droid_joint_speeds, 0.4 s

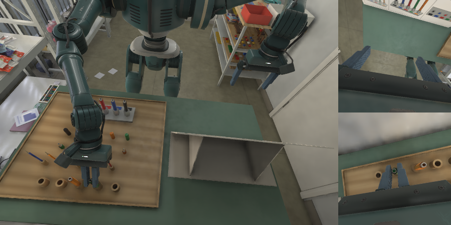R joints 83 5 -96 35 -111 52 -141, 741 -99 892, 57 0 -82, 1 -100 1, 14. L joints -18 118 18 107 115 -81 24, 393 396 1043, 0 0 -100, 0 -100 0, 110. Torso joints 379. Base. Camera 842 98 1420, -60 3 -80, -7 99 9

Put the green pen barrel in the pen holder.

[0.02, 0.01, 0.00, 0.03, 0.00, 0.02, 0.01, 1.00, 0.00, 0.00, 0.00, 0.00, 0.00, 0.00, 0.00, 0.00, 0.000, 0.000, 0.000, 0.000]
